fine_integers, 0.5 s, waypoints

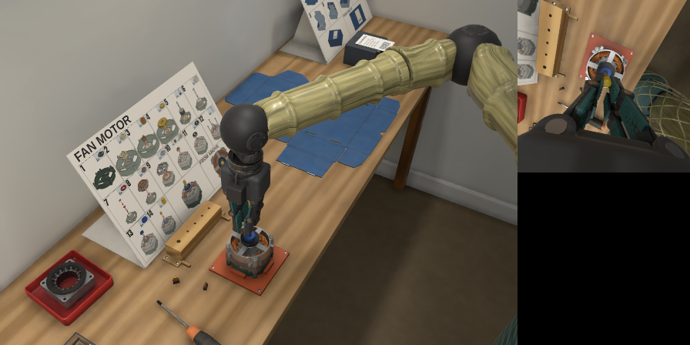R 638 -268 156, 0 0 -100, -100 -6 0, 12. Camera 277 323 921, 36 -64 -68, -87 -50 0
63836,-26819,15643,-22902,21468,-14,1193

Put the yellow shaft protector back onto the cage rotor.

63898,-26770,15011,-22864,21483,13,0
